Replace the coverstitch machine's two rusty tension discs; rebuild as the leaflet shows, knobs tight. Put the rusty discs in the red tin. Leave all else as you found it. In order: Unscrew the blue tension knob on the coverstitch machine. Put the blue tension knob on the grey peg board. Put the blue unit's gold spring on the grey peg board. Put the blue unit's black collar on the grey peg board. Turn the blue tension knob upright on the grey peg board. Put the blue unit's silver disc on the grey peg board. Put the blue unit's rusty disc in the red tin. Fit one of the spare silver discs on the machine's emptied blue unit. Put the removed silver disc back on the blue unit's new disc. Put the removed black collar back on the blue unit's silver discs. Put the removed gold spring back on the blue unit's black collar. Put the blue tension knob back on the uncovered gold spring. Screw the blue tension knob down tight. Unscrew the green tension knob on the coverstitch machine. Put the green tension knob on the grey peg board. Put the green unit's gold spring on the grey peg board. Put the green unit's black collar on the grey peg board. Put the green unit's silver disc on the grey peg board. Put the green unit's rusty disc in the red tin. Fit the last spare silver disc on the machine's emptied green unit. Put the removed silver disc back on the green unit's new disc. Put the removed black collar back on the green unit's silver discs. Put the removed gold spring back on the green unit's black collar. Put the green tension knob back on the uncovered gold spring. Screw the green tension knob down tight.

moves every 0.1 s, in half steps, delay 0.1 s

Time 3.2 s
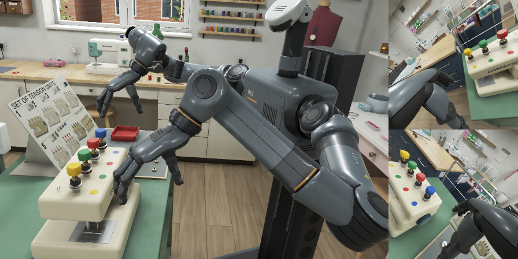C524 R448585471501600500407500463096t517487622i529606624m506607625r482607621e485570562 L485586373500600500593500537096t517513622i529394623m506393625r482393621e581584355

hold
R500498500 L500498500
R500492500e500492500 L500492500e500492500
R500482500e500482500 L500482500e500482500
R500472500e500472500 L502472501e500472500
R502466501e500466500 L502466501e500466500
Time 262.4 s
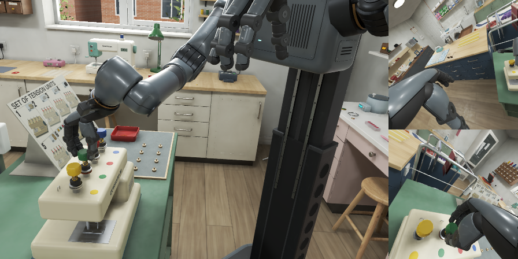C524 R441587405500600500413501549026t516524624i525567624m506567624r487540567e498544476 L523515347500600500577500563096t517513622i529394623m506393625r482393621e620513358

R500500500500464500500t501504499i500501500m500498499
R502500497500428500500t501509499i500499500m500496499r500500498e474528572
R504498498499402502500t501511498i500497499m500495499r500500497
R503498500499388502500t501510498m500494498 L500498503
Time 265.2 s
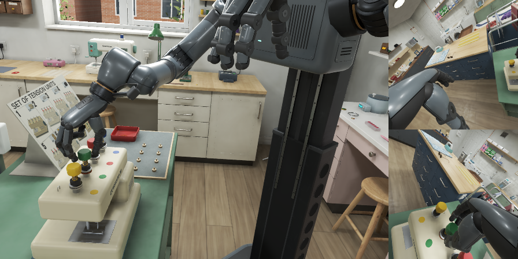C524 R441587405501600499403501474034t517521623i526572625m506572625r487540566e491551500 L523515347500600500577500563096t517513622i529394623m506393625r482393621e620513358

R500500497502620501500t500501500i500497500m500498500e530482394
R500500500502608501500t500505500i499493500m500495500
R499498502503592502500m500495500
R500500503503560502500t500504500i499493500m500495500 L500500503
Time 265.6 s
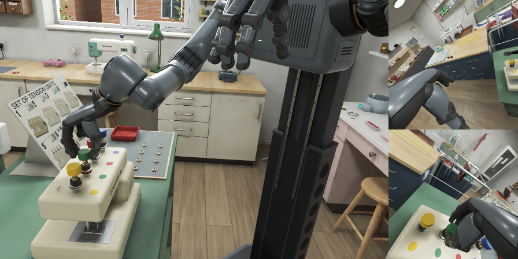C524 R441587405501600499408501540026t517525623i525567625m506569625r487540566e497546480 L523515347500600500577500563096t517513622i529394623m506393625r482393621e620513358

R502498501502524501500t500499500i499493499m500495500
R499498504t501503499i500496499m500498499 L499498504
Rt501510498i500495498m500496498r500500498
R503498500t502517496i499493497m500495497r500500497 L502500501
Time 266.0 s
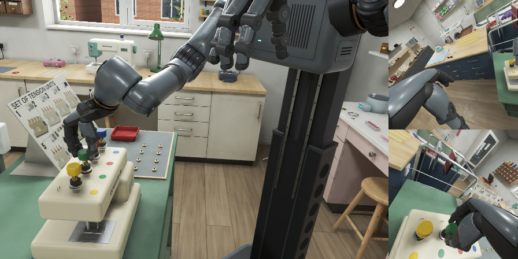C524 R441587405501600499413501549023t517525623i525564625m506566624r487540565e498545476 L523515348501600500577500563096t517513622i529394623m506393625r482393621e620513358

R504498498502472501500m500495498
R502496497500434500500t501516496i499491498m500494498r500500497e476526566
R501496498499406502500m500493498r500500497
R502496501499390502500t501514497
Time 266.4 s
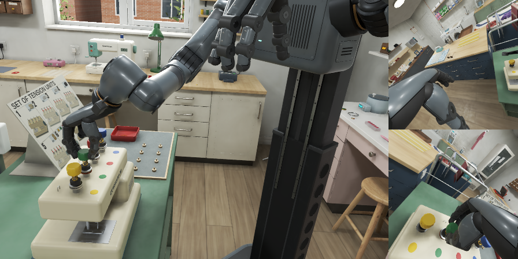C524 R441587405500600500401500510022t516527623i525565625m506567624r487541562e494549488 L523515347500600500578500563096t517513622i529394623m506393625r482393621e620514358

R502496501500384500500t502514496r500500497e462504607
R502496501500382500500
R503496502498380499500
R503496502498382499500r500501498
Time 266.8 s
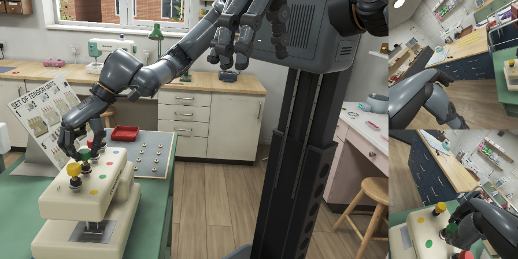C524 R442587405500600501428501430022t517527623i525565625m506566624r487540559e486547508 L523515347500600500578500563096t517513622i529394623m506393625r482393621e620513358

R500496503497386500500
R500496503498392499500
R500496503498398499500r500501499
R500496503498398499500
